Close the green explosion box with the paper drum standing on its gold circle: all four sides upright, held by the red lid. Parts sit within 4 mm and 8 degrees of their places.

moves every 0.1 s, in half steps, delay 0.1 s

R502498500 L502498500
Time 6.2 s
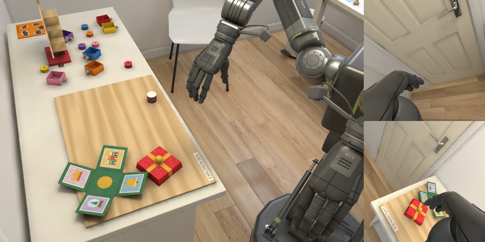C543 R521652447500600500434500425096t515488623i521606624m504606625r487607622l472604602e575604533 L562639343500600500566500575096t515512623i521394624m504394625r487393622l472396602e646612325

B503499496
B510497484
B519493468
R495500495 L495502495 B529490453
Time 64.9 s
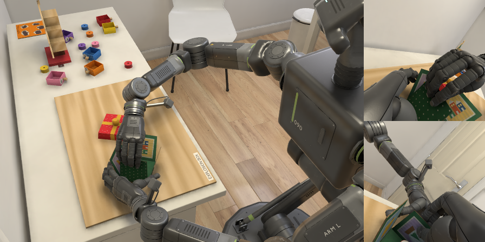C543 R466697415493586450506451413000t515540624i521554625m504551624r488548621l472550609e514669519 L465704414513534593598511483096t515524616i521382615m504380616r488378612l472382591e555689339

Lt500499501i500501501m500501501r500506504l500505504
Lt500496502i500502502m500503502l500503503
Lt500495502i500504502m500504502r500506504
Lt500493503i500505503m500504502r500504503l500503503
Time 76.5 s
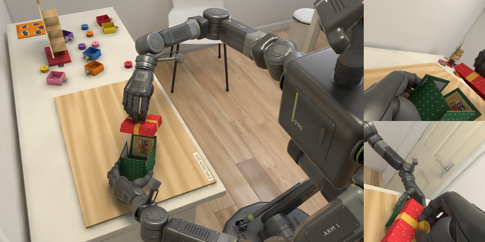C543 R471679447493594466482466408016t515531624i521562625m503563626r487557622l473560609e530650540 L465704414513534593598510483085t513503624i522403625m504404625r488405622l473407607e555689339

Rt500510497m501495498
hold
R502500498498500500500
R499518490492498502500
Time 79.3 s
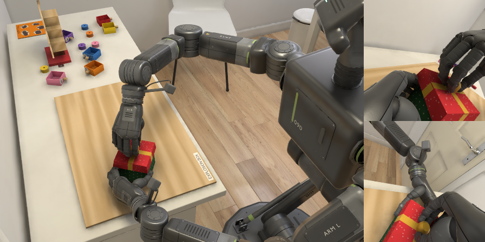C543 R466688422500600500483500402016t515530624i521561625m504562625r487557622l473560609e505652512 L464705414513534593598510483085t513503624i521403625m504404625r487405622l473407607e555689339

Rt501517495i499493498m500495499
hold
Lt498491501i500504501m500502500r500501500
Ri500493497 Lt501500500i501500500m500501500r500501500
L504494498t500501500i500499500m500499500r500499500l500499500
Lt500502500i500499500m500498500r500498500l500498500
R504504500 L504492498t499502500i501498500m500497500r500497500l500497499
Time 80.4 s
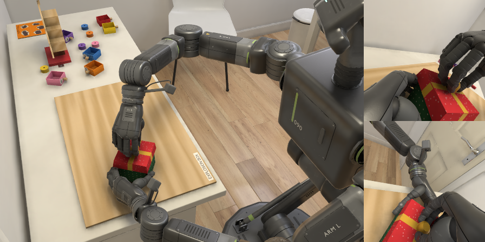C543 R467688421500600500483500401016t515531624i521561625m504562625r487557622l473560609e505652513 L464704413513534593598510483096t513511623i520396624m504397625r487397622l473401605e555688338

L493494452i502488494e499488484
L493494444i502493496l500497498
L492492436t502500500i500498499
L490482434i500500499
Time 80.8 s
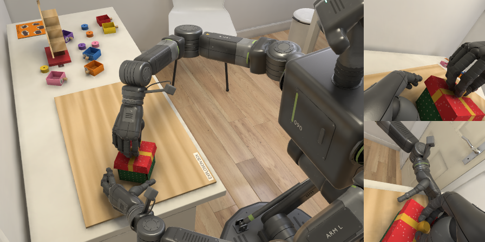C543 R467689422500600500483500402016t515531624i521561625m504563625r487557622l473560609e505653513 L463703404513534593598511483096t515518620i522385620m504388622r487388619l472390599e556686335

L490464434
L493454444t499501499i500501500
L495452454i500498499
L496462470i500497498
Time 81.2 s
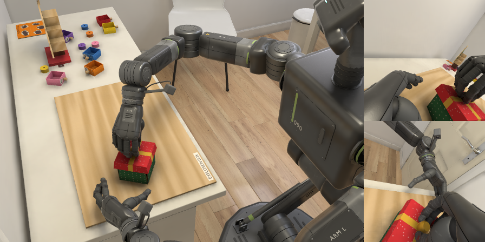C543 R467689421500600500483500402016t515531624i521561625m504563625r487557622l473560609e505652513 L461697392513534593598511483096t516518620i521389622m504388622r487388619l472390598e555682331

R502502500 L499478484t499500500
hold
hold
hold
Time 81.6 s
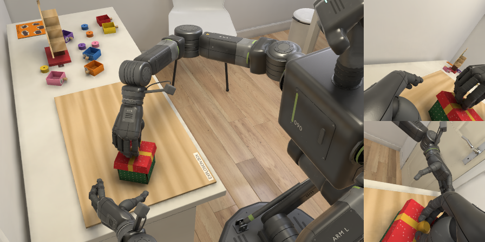C543 R467689422500600500483500402016t515531624i521561625m504563625r487557622l473560609e505653513 L460693389513534593598511483096t515518620i521390622m504388622r487388619l472390598e555680330

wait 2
R502500500t500508498i499496499m500497499
Rt500499500i500499500m500499500
R502496500i500501500m500501500r500501500l500501500
R504492500t500499500i500502500m500502500r500502500l500502500
R504482500t500499500i500502500m500503500r500503500l500503500e498488498
R504470498t500498500i500503500m500503500r500504500l500504500e498484498
R502458498t500491500i500509500m500508500r500509500l500512500
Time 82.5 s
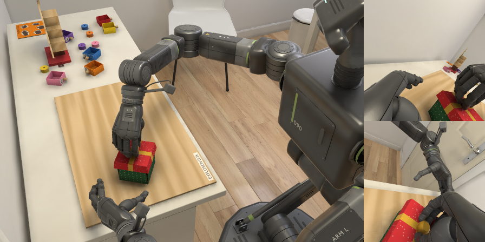C543 R467687422500600500483501401021t515529624i521564625m504566625r487559622l473562609e505651513 L460693390513534593598511483096t515518620i521390622m504388622r487388619l472390598e555680330

R502450500t500487500i500514500m500513500r500520500l499514501
R504444504t500488500l500513500
R505438510i500507500r500511500l500510499
R507438524r500504499l500506499
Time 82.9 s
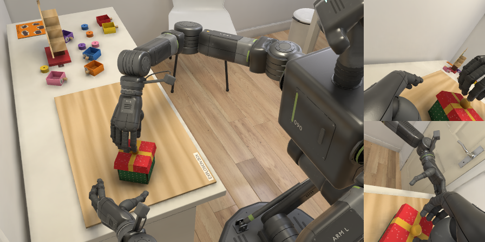C543 R467678422500600500483500401046t515516624i521577625m503578626r487578622l473577610e504647512 L460693389513534593598511483096t515518620i521390622m504388622r487388619l472390598e555680330

R508440536
R510450537
R510460531
R507478520
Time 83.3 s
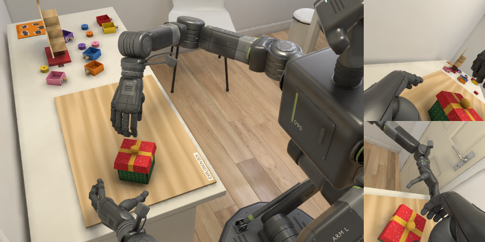C543 R468668428500600500483500402049t515514624i521579625m503579625r487580621l473582609e507644516 L460693390513534593598511483096t515518620i521390622m504388622r487388619l472390598e555680330

hold
hold
hold
hold
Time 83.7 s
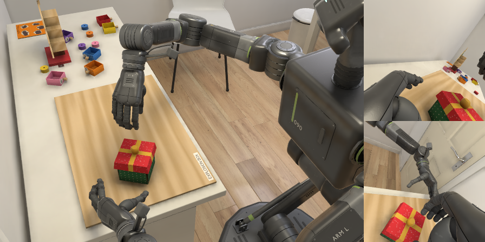C543 R468666430500600500483500402049t515514624i521579625m503579625r487580621l473582609e507644516 L460693389513534593598511483096t515518620i521390622m504388622r487388619l472390598e555680330

hold
hold
hold
hold
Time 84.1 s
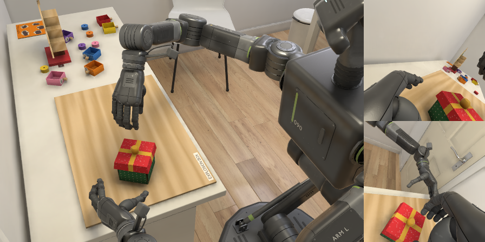C543 R468666430500600500483500402049t515514624i521579625m503579625r487580621l473582609e507644516 L460693390513534593598511483096t515518620i521390622m504388622r487388619l472390598e555680330

hold
hold
hold
hold
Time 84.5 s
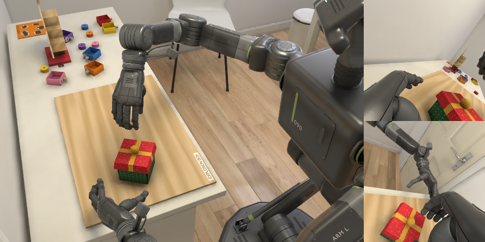C543 R468666430500600500483500402049t515514624i521579625m503579625r487580621l473582609e507644516 L460693390513534593598511483096t515518620i521390622m504388622r487388619l472390598e555680330

done
